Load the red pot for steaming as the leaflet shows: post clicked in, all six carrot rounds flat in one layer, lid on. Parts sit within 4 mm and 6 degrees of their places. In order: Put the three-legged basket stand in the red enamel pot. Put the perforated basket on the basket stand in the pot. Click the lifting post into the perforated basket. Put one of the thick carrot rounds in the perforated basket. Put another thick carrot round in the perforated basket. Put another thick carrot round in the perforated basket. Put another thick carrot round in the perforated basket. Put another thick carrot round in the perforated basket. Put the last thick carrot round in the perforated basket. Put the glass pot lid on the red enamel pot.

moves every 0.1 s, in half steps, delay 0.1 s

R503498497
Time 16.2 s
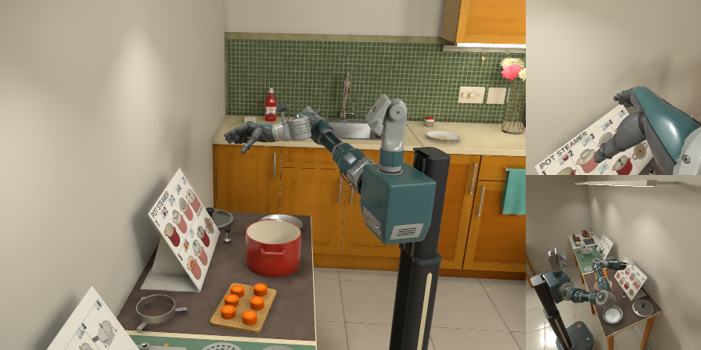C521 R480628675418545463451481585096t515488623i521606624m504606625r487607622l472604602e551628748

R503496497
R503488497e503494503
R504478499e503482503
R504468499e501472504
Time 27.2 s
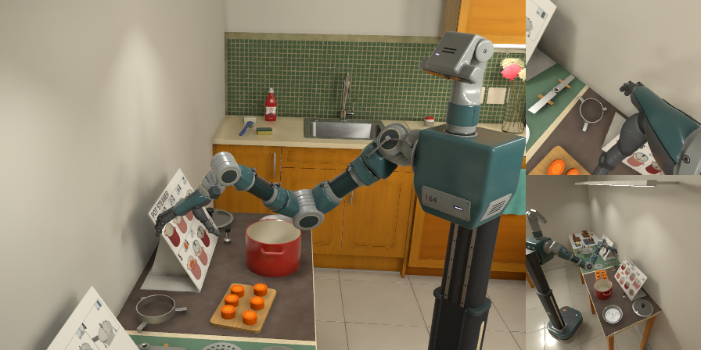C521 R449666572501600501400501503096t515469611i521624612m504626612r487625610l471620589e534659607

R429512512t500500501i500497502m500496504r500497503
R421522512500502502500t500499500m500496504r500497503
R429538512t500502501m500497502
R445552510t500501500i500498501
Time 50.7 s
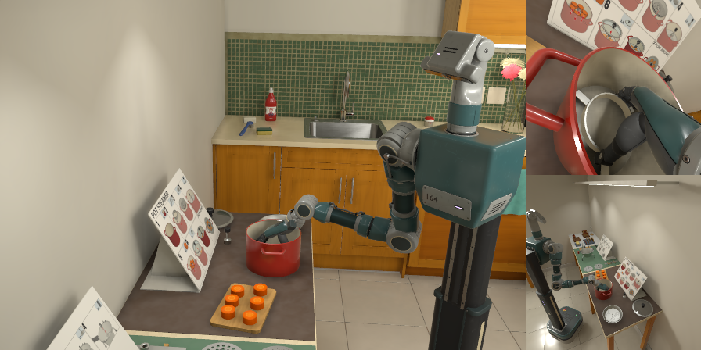C521 R514723651500600499407500538096t515485621i521611620m504608625r487606622l472602603e613682612

Rm500502499r500502499
Rt500497499i500502499m500506497r500505497l500506496
Rt500497499i500501500m500505497r500508496l500506496
R500492498t500497499i500500501
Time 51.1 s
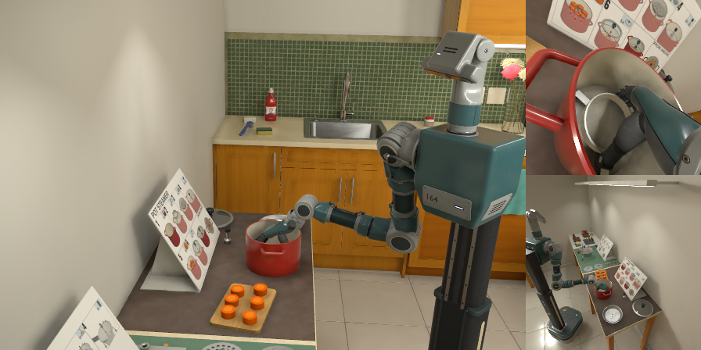C521 R514723651500600499407500538096t515482619i521614619m504614622r487612619l472607600e613682612

R500482498i500500501l500504497
R501464498l500504497
R501448498t500499500
R502432500
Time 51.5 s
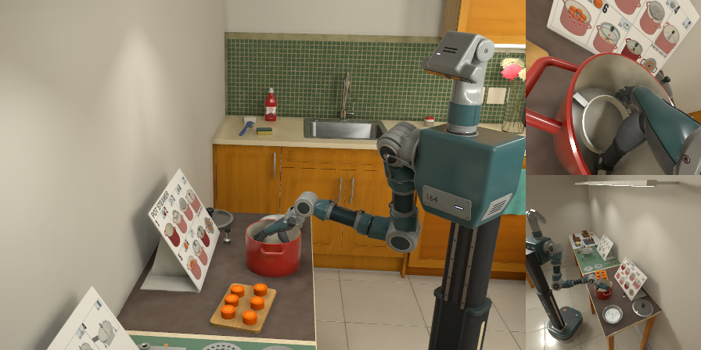C521 R514718651500600499407500538096t515480618i521614620m504615621r487615617l472611598e613682614

R500422500
R500416498
R501418498
R501428498
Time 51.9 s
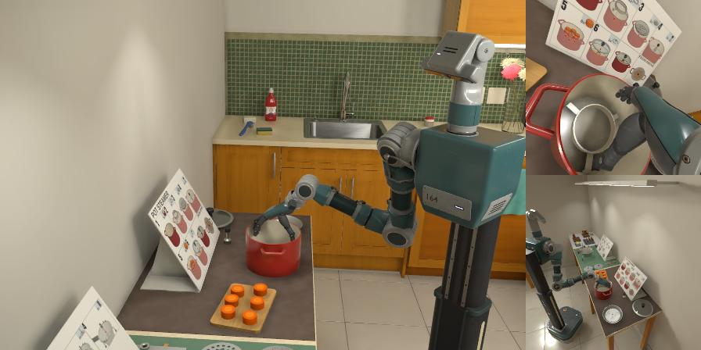C521 R514699651499600499407500538096t515479618i521614620m504615621r487615617l472612596e611680620

R500440498
R500458498
R500474498e482500509
hold
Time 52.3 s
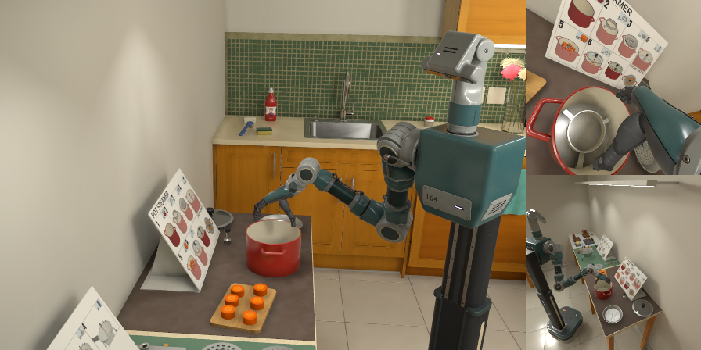C521 R514690651499600499407500538096t515479618i521614620m504615621r487615617l472612596e608679624

hold
R501498498
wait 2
Rt500501500i499499500m500493501r500498500
Rt500503502i497497502m500467499r500477503l500492505
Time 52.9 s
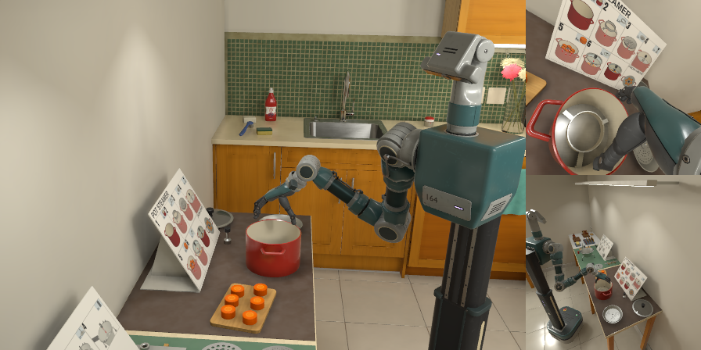C521 R514689651500600499407500538096t515480618i521614620m504614621r487615617l472612596e607679624

Rt500506504i495494504m501443481r501444492l503460510
Rt500507505i495493504m502441462r502431462l506433490
Rm502463460r502452451l506438462
Rm501486475r502482460l504467457
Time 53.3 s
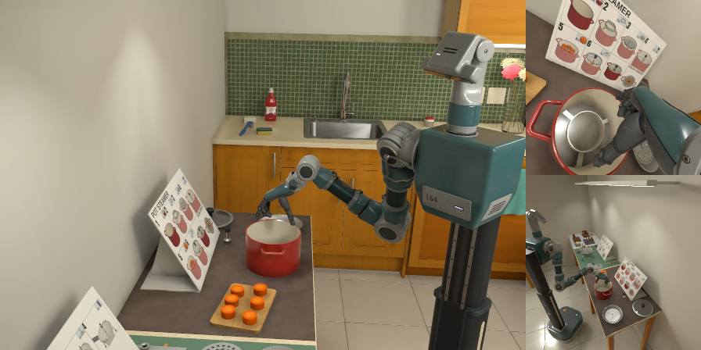C521 R514689651500600499407500538075t515487623i516606623m506547587r489543585l478545589e607679624

Rr501497483
Rm500499494r500499494l501501490
Rr500500498l500501497
Rt500502501i500499500r500500498l500501497
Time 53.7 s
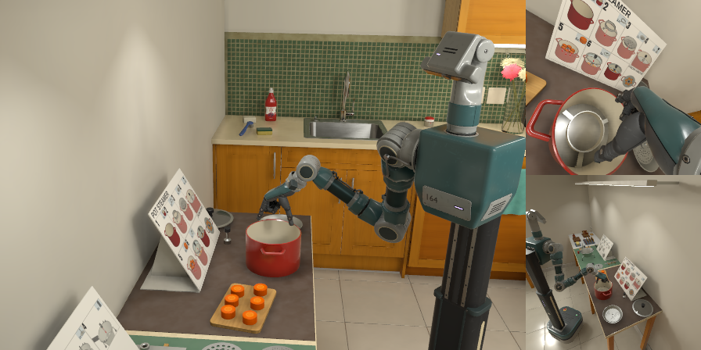C521 R514689651500600499407500538071t515488623i515604624m506544575r490540567l479539561e607679624

R500494500t500512502i500494501
R501488504t500516501i500489501
R503482518t500514499i499491500
R508482537500502500500t500509494i500494499
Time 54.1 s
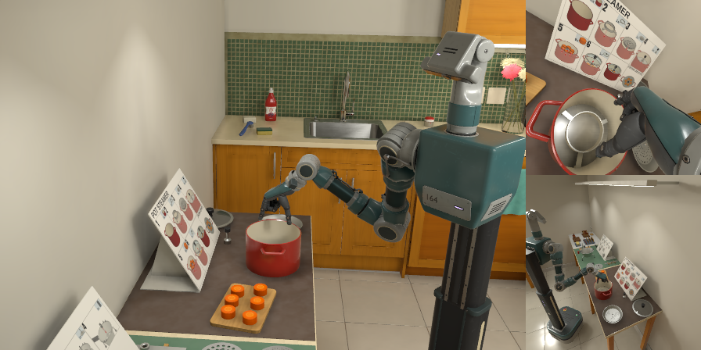C521 R514687653499600499407500538050t515503624i515592626m506543574r490540566l478539560e606679625

R509484560t500509488i500493491
R512488579500502498500t501510484i500490485
R514496594501504498500t500505491i501490483
R515500597502504500500t500504493i500498492
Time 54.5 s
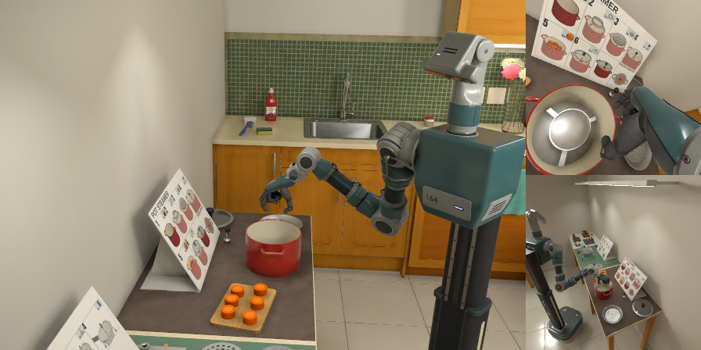C521 R516685666500600499408501539034t516513611i515581615m506543574r490540566l478539560e606674633

R515504597t499501499i500500499
R515510597502504500500t500504498i500499501m500500499r500500499
R515518597t500501499i500497497m500501500r500500501
R514526595502504500500t500502500i500497499m500500499r500500499
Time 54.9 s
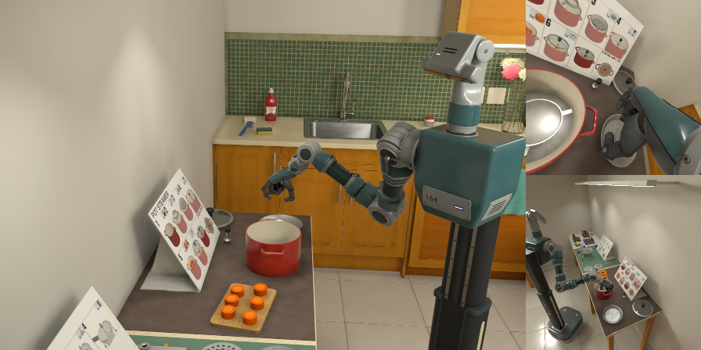C521 R520687688501600499409501541030t516517608i516579610m506543574r490540566l478539560e605669640

R513536590t501505499i501494498m500500497r500500498l501500497
R512544586502504501500t500499499i500500499m500500501r500501500l501500500
R511558576502504501500r500500501l500500501
R511572565502504500500t500497500m500500502
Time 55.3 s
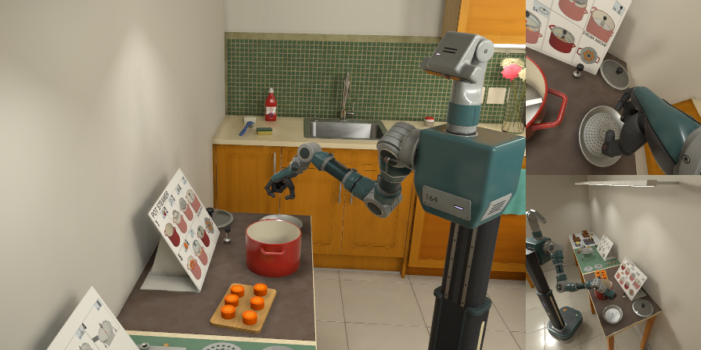C521 R522695708500600499410501543026t516518607i516575608m506544573r490540565l479539559e602666645

R507580550502504500500
R505586534
R503582518
R501570506502502500500
